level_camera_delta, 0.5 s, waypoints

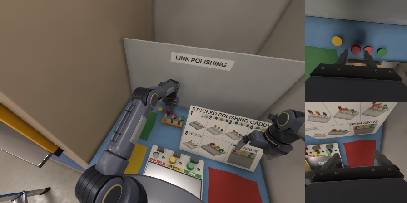R 430 534 207, 0 100 1, 95 0 -32, 110. L 125 719 607, 0 100 0, 95 0 -32, 50. Base. Camera 787, 0 73 69, 100 0 0

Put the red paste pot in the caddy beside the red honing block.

R500500500 L499532500501500499500
